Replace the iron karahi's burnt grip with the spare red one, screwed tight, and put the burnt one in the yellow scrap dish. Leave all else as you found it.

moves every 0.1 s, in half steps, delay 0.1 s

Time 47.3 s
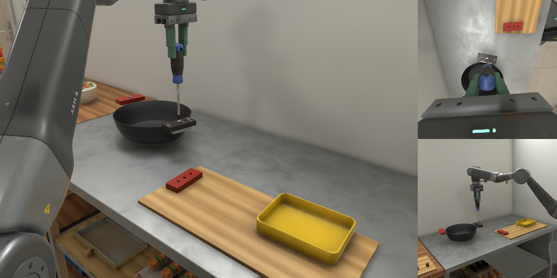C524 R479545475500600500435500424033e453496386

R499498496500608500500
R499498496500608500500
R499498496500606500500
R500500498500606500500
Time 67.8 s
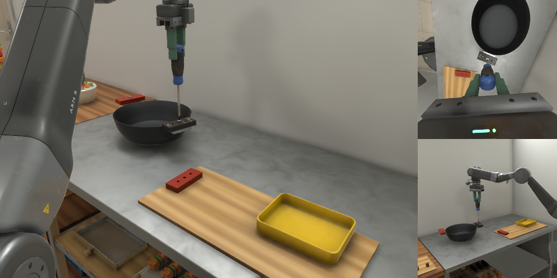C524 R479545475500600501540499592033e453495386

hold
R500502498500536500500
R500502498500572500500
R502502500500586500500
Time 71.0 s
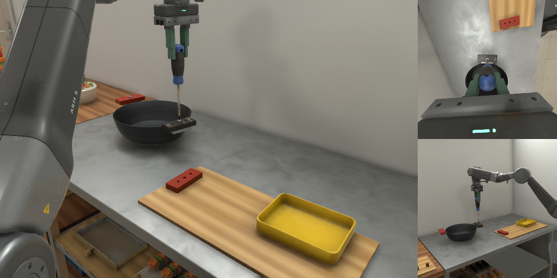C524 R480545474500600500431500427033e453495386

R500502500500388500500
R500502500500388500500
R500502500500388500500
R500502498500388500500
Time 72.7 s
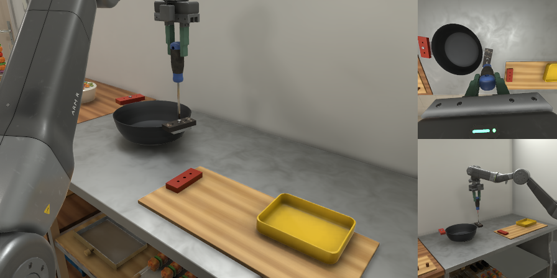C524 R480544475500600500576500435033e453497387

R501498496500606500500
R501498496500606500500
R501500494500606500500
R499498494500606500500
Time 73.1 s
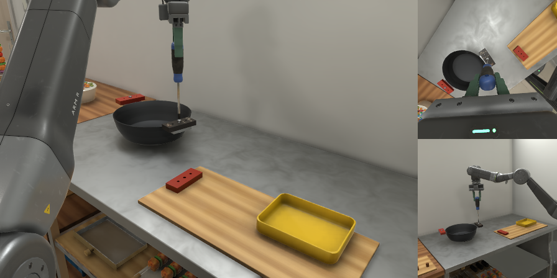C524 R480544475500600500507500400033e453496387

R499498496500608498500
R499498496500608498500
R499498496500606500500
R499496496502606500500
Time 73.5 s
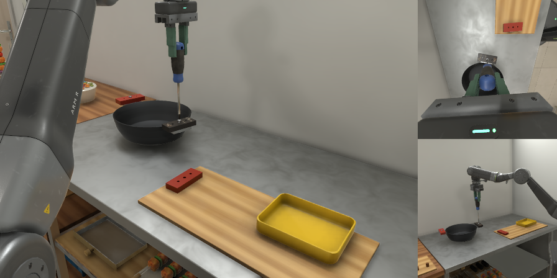C524 R480544474500600499434500425033e453496386

R499498496502606500500
R497498496500606500500
R497498496500606500500
R498500498500606500500
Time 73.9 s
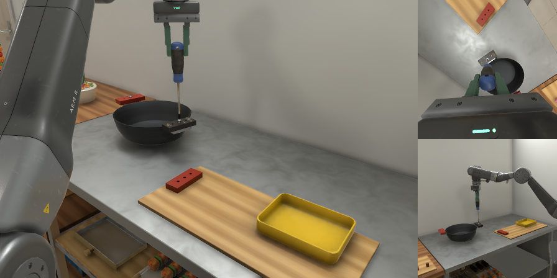C524 R480544474500600500400500492033e453495386

R500498498500606500500
R500498498500608500500
R500498498500608500500
R498498498502606500500
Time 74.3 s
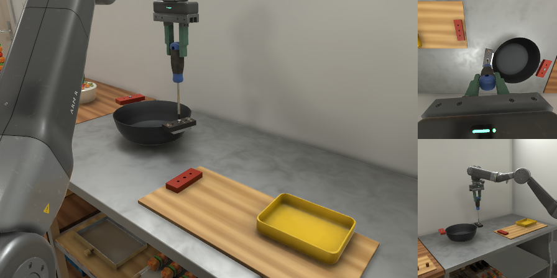C524 R479544474500600499424501565033e453496386

R500498500502606500500
R500498500500606500500
R500500498500606500500
R500500498500600500500
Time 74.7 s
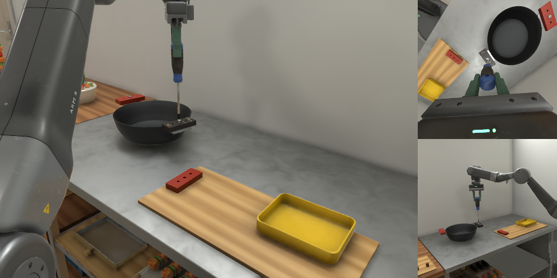C524 R479544475500600500492500600033e453496386

R500504498502564500500
R502510498
R502508498500504500500
hold
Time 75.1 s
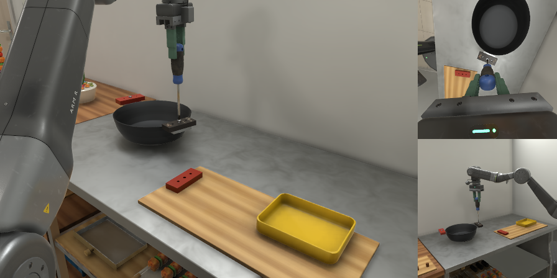C524 R479545475501600500539500592033e452495386

hold
hold
R499502496500456500500
R499502496500412500500
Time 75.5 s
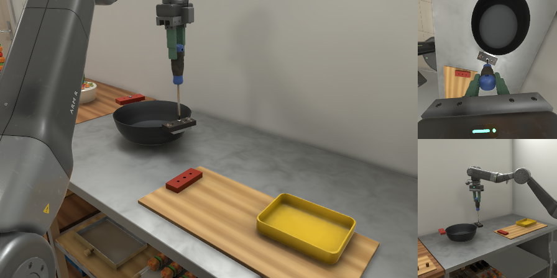C524 R479545475500600500540500592033e453496386

R499502496500394500500
R501502496498392502500
R501502496498390502500
R501502496500390500500
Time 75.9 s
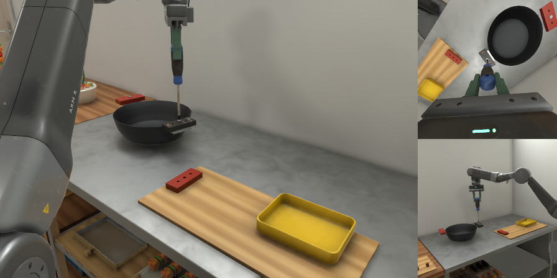C524 R479545475500600500472500596033e453495386

R501502496500392500500
R501502496500392500500
R504502497498392500500
R502502498500392500500
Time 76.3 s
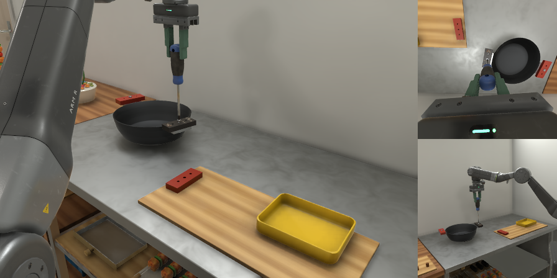C524 R479545474500600500412500548033e453495385

R502502498500392500500
R502502498500392500500
R502502498500392500500
R502502500500392500500
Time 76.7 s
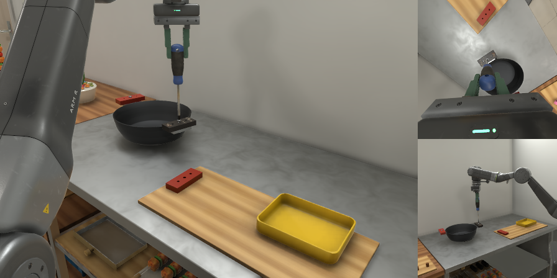C524 R480545474500600500404500471033e453495386

R502502500500392500500
R502502500500394500500
R502500498500394500500
R500500498500392500500
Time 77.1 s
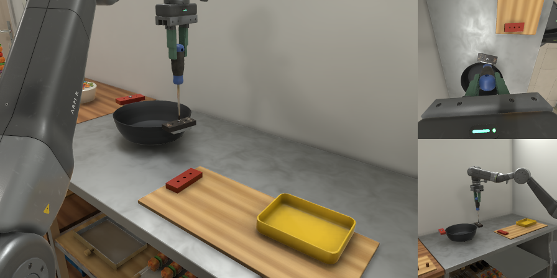C524 R480545475500600500453500412033e453496386

R500500500500392500500
R500500500500394500500
R500500500500394500500
R500500498500392500500
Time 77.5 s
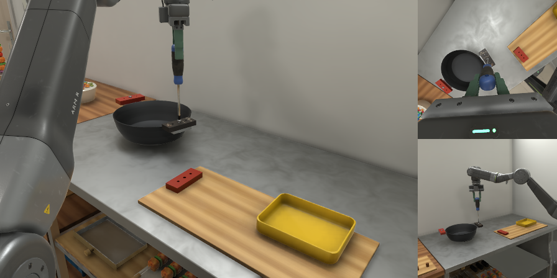C524 R480545475500600500529500404033e453496387

R500500498500392502500
R500500498500400502500
R500500498500438500500
R498500498500478500500
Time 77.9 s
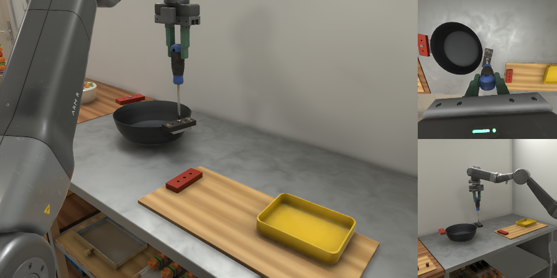C524 R480545475500600500588500452033e453497387

R500500498500496500500
hold
hold
R501492496
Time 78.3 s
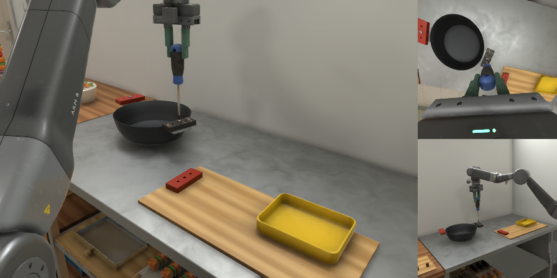C524 R480545475500600499592500461033e453497387

R501484494500504500500
R505476481496520503500
R510474464492538503500
R516482442485558505500
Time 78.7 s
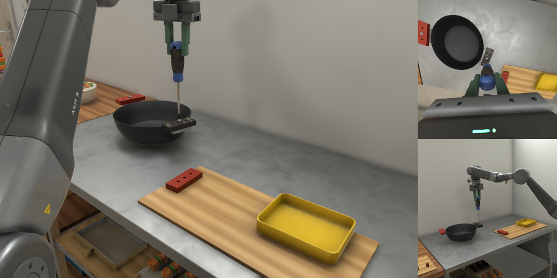C524 R480543474499600498590500456033e453496387

R518494423479576506500
R521508417474586505500
R519514415470590505500
R517524418469590508500
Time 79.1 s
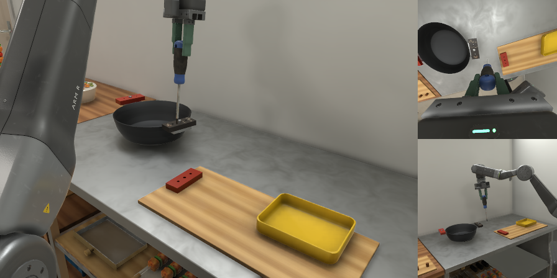C524 R484541460492599487556494417033e457490380

R516532422467588508500
R517536424465586508500
R515536426465584508500
R513534428463584509500
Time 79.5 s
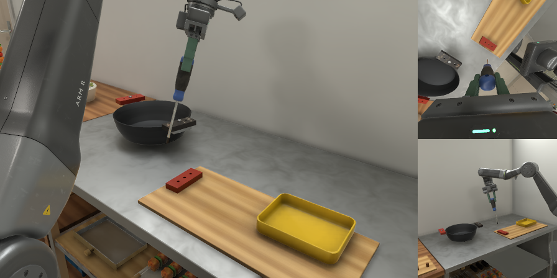C524 R487548443473593475496473404033e463486374

R514532430461584507500
R516530432459582508500
R514524434459582508500
R514522434459582508500
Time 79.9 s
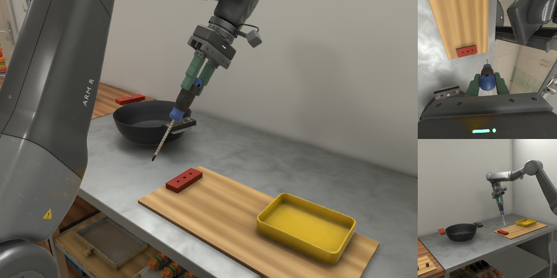C524 R490556428451583474446447434033e470483368

R517520436457580508500
R519520438455580510500
R519522440453580511500
R518522442452578513500
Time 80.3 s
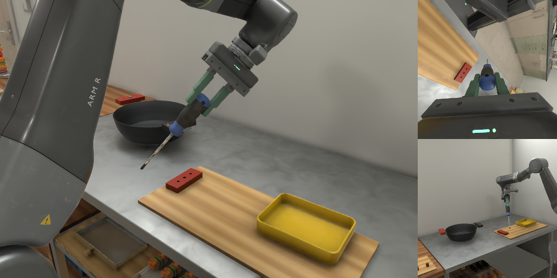C524 R494561415432572485428431494033e477480360

R518522442452578515500
R518524444454578515500
R520524445454576517500
R521524447452576517500
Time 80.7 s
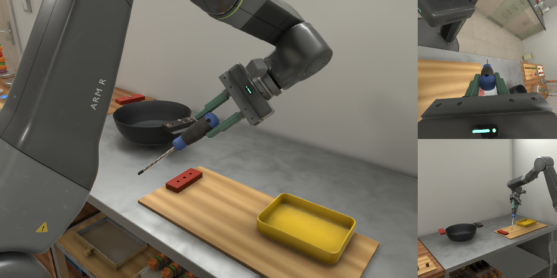C524 R498566403422562505451434556033e483478351

R523526449453576519500
R525526449453576519500
R527524448451576519500
R527524446451574519500
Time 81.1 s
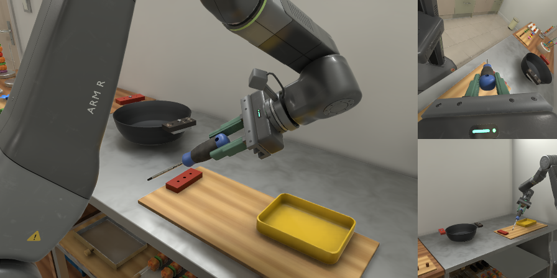C524 R503572392423557529502457590033e487476341

R525526447453572519500
R522526453460562517500
R516528463472548513500
R510530478483528509500
